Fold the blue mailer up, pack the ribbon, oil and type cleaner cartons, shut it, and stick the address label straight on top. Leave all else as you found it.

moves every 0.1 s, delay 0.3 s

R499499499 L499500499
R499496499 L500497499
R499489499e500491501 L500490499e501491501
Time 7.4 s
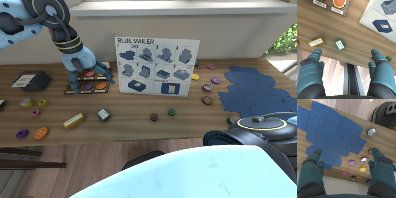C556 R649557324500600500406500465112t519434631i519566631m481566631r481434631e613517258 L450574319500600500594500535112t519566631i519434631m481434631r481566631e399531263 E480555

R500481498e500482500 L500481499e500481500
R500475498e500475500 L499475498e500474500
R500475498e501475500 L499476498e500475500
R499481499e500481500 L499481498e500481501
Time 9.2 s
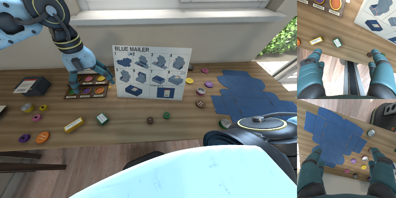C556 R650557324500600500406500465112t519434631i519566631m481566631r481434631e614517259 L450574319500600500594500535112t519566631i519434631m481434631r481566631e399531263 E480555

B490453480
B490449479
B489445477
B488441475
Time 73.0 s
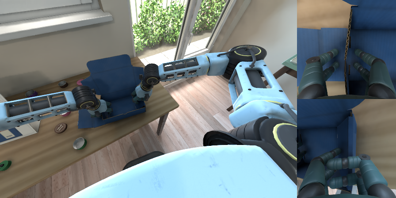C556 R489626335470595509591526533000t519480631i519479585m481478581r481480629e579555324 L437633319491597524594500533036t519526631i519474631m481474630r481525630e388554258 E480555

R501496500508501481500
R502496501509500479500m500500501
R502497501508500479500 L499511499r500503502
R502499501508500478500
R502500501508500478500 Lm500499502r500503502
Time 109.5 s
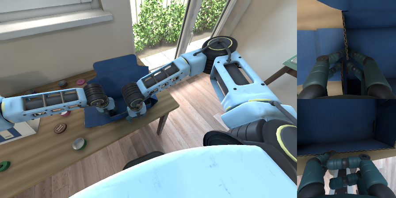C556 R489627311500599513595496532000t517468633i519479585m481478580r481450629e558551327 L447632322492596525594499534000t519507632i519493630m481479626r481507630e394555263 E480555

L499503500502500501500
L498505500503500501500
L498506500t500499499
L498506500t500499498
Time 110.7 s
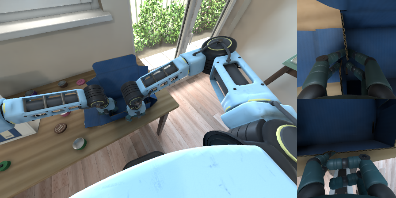C556 R488628313500599513595496532000t517467633i519479585m481478580r481450629e557551328 L446632323492596528594499534000t518506630i519492630m481478626r481506629e394555264 E480555

hold
hold
hold
R499500502
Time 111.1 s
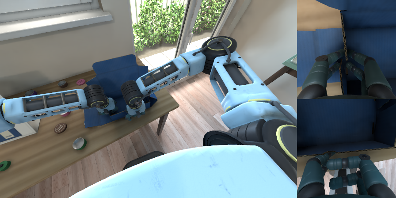C556 R487628313500599513595496532000t517468633i519479585m481478580r481450629e557551328 L446632323491596528594499534000t518506630i519492630m481478626r481506629e394555264 E480555

R498500503
L498507499
hold
hold
Lt501499500m500506502
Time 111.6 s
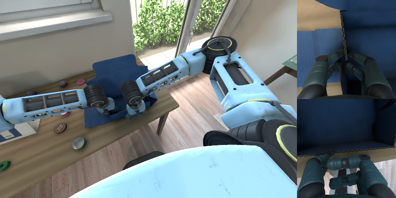C556 R487627314500599513595496532000t517468633i519479585m481478580r481450629e557551328 L446632323491596528594499534000t518506630i519492630m481478626r481506629e394555264 E480555

Lm500509500
Lt502497500m500514495
Lt501494499m500514495
Lt501491497m500513494
Lt500488495m500513493
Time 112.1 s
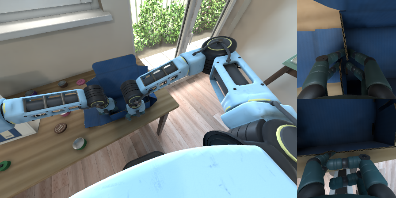C556 R487627314500599513595496532000t517468633i519479585m481478580r481450629e557551328 L446633323491596528594499534000t519508631i519494630m481483627r481506628e394555264 E480555

Lt499487493m500512493
Lt498486492m500512493
hold
hold
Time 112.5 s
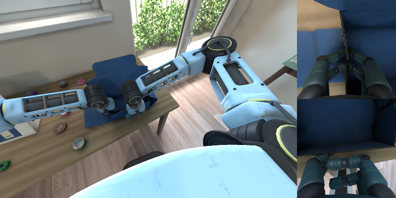C556 R487627314500599513595496532000t517468633i519479585m481478580r481450629e557552328 L446632323491596528594499533000t519506631i519492630m481492624r481507629e394555264 E480555

hold
Rt501501499m500500504r500501502
Rt502519497r500512502
Rt502520497
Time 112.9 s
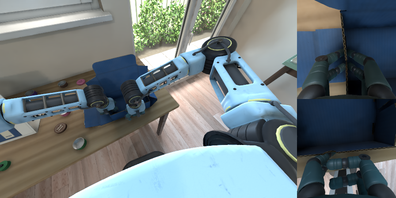C556 R487627314500599513595496532000t517468633i519479585m481478580r481450629e557552328 L446632323491596528594499533000t518505630i519491630m481493623r481507628e394555264 E480555

Rt502517497r500514501
Rr500512501
Rr500512500
Rr500511500
Rr500511499
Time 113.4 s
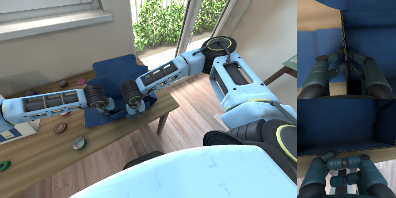C556 R487628314500599513595496532000t519485630i519479585m481478584r481463631e557552328 L446632323492596528594499534000t518505630i519491630m481493623r481508629e394555264 E480555

Rr500509499
Rr500506500
hold
hold
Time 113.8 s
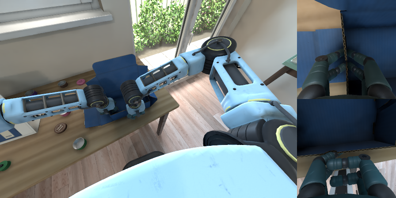C556 R487628314500599513595496532000t519486630i519479585m481478584r481475631e557552328 L446632323492596528594499534000t518505630i519491630m481493623r481508629e394555264 E480555

R503489499499500502500r500501500 L499507499501500501500
R507478499498499505500 L499508499502500502500
R510467503496497510500 L499509499503500502500
R513465508493495514500 L500510499503500503500
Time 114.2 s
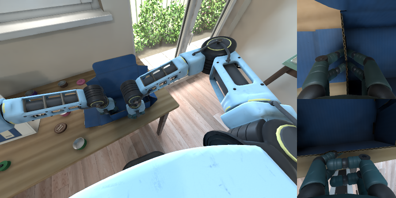C556 R488626314499599512595497532000t519487630i519479585m481478584r481480631e558551328 L446632323492596528594498534000t518505630i519491630m481493623r481508629e394555264 E480555

R514467514492495517500
R516472517491496519500 L499510499502500502500
R517480520492497520500 Lt501501500
R517486522492498520500
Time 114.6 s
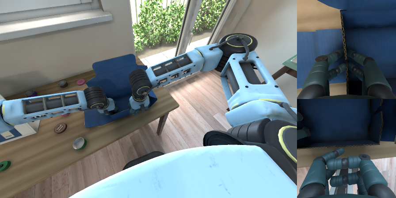C556 R491615316484599506592512536000t519488629i519479585m481478584r481480631e573549325 L446633323490595531594499533000t518505630i519491631m481493623r481507628e394555264 E480555

R518492525493499520500 Lt501501500
R518496526493500520500 Lt501497499
R519499527493501520500 Lt500493497
R518501528493501520500 Lt499489496i500510495
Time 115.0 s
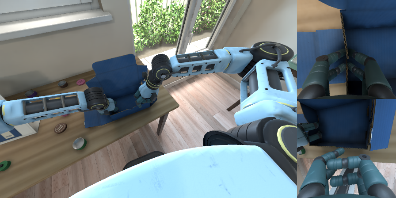C556 R496609323461592496585537536000t519488629i519479585m481478584r481480631e593552317 L446633323490594532594499533000t519509631i519494630m481493623r481507628e393555263 E480555

R518502527493501520500
R518502527493501520500 Lt499497499
R516503526493501520500 Lt499496498
R514504525493501521500 Lt499494497
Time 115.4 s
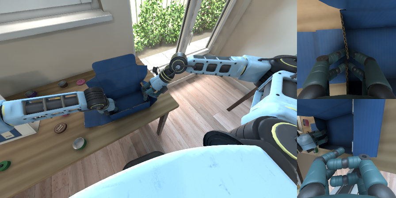C556 R503609333438577488572562531000t519488629i519479585m481478584r481480631e604556308 L446633323490594532594499533000t519507631i519493630m481493623r481507628e393555263 E480555

R511506522493501521500 Lt499491496
R508507520493502520500 Lt499489495
R504509517493502520500e496510503 Lt499487494
R502511516493502520500 Lt499486493
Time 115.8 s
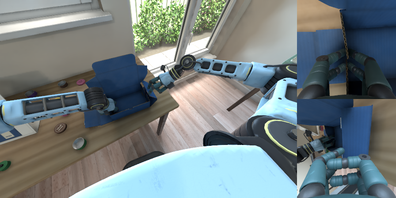C556 R508610342421559483554581523000t519488629i519479585m481478584r481480631e608560303 L446633323490594532594499533000t519508631i519493630m481493623r481507628e393555263 E480555

R500511514493502519500
R500510512494502517500
R499507509496502513500
R499505505497501508500
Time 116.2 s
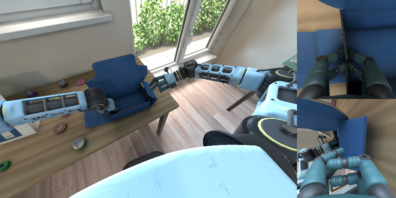C556 R508613347410540480537592516000t519488629i519479585m481478584r481480631e606564305 L446633323490594532594499533000t518505630i519491630m481493623r481507628e393556263 E480555

hold
hold
hold
hold
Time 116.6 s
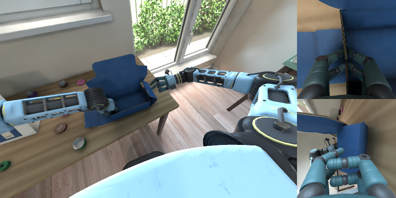C556 R508615349406527480526596511000t519488629i519479585m481478584r481480631e604568306 L446633323490594532594499533000t518505630i519491630m481493623r481507628e393556263 E480555

hold
R498500499
hold
R498499499
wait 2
R499500500
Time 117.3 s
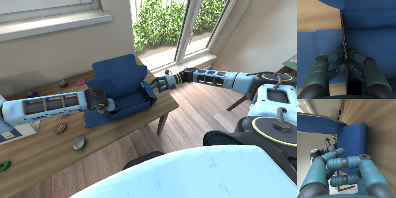C556 R508615349406527480526596511000t519488629i519479585m481478584r481480631e604568306 L446633323490594532594499533000t518505630i519491630m481493623r481507628e393556263 E480555

hold
R496505498500500501500
R490515495500500502500
R484517493
R480511492
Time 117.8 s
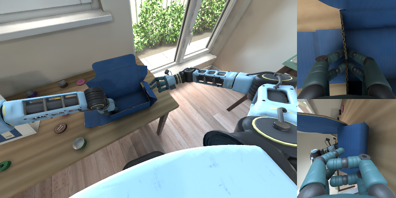C556 R508615349406527480525596511000t519488629i519479585m481478584r481480631e604568306 L446633323490594532594499533000t518505630i519491630m481493623r481507628e393556263 E480555

R478502491500500499500
R478496490501500497500
R479497491503500492500r500501500
R482501493506500486500
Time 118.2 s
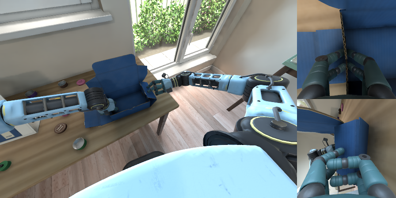C556 R502619346406526480524596511000t519488629i519479585m481478584r481480631e601571308 L446633323490594532594499533000t518505630i519491630m481493623r481507628e393556263 E480555

R485505494508500482500m500501501
R489506496509500480500
R492505498509500480500e494477510
R496504499509500479500m500502502r500499500
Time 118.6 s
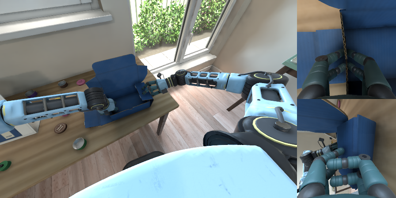C556 R496619343410539481537592516000t519487629i519479585m481478584r481481631e600568310 L446633323490594532594499533000t518505630i519491630m481493623r481507628e393556263 E480555

R497503499509501479500
R498503500509501479500
R497503500509500480500m500500501
R496504499508500481500
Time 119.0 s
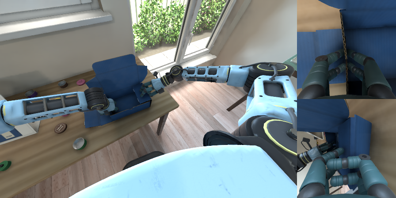C556 R494621343422561487557578525000t519487630i519479585m481480585r481480631e598560313 L446633323490594532594499533000t518505630i519491630m481493623r481507628e393556263 E480555

R495505498507500484500
R494507498505501487500
R494509498504500490500
R494510498504500490500m500499500
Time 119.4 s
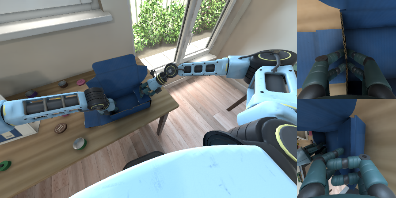C556 R494623343438578494573561532000t519487630i519479585m481480585r481480631e593553317 L446633323490594532594499533000t518505630i519491630m481493623r481507628e393556264 E480555

R496510499505500488500m500499501
R497510499506501486500m500499505e477484510
R497510499507501484500m500500506
R497510499507501484500m500502508
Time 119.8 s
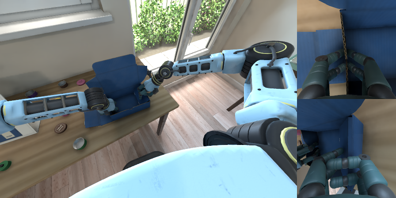C556 R493625343448586498580549535000t519487630i519479585m481479581r481480631e587549320 L446633323490594532594499533000t518505630i519491630m481493623r481507628e393556264 E480555

R497510499506501487500m500503510
R497510499504501491500
R497510499503501495500
hold
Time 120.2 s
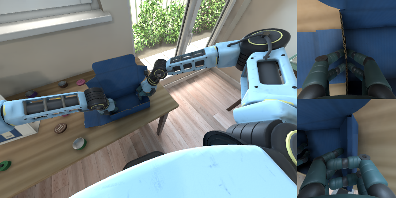C556 R494626343465593505587531538000t519487630i519479585m481479580r481480631e580543323 L446633323490594532594499533000t518505630i519491630m481493623r481507628e393556264 E480555

hold
hold
R499505501502500496500
R501501503504500492500
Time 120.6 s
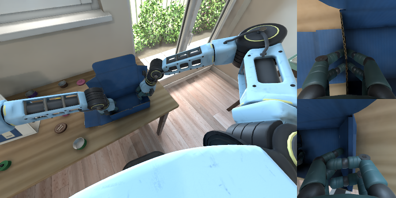C556 R494626343469595507588526539000t519487630i519479585m481480581r481480631e578542323 L446633324490594532594499533000t518505630i519491630m481493623r481507628e393556264 E480555

R502498503507500486500
R503496503508500482500m500499503
R502496502509500480500m500498500
R501498501510500479500m500498497
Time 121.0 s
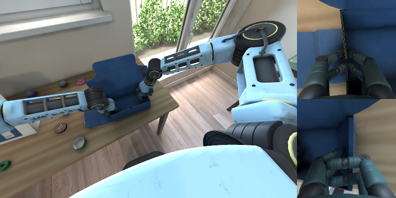C556 R495625344477597511590517540000t519487630i519479585m481480586r481480631e575540324 L446633323490594532594499533000t518505630i519491630m481493623r481507628e393556264 E480555

R501499501510501479500r500501500
R501501501510501478500r500503499
R502501501509501478500r500505499e453491498
R503501501509500479500r500506499
